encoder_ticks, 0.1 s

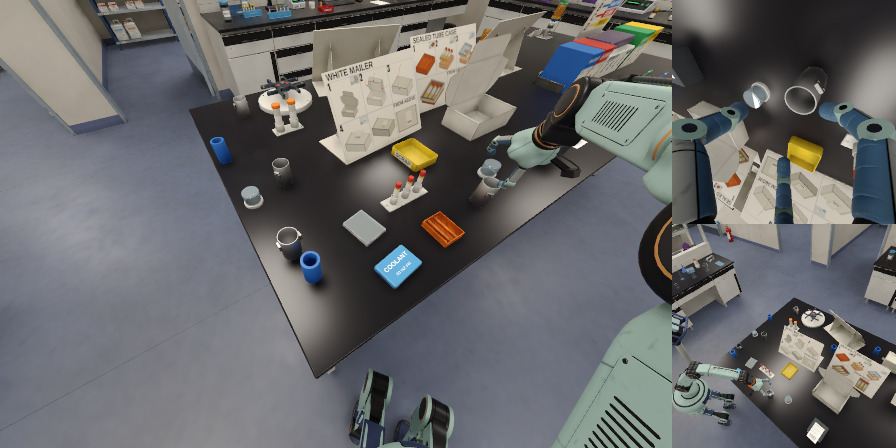R joints 0 25 70 0 43 -120, 689 -1 157, 52 0 -86, -43 87 -25, 88, tips 0 -52 146, 45 26 146, -45 26 146. Torso joints 128. Base. Head 23 53. Camera 56 239 549, 55 23 -80, 39 -92 0
2050,2327,2842,2053,2534,680,88,0,-52,146,45,26,146,-45,26,146,128,0,0,2048,2307,2654

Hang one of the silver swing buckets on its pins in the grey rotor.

2056,2338,2821,2077,2554,712,82,0,-47,146,41,23,146,-40,23,146,128,0,0,2048,2307,2654
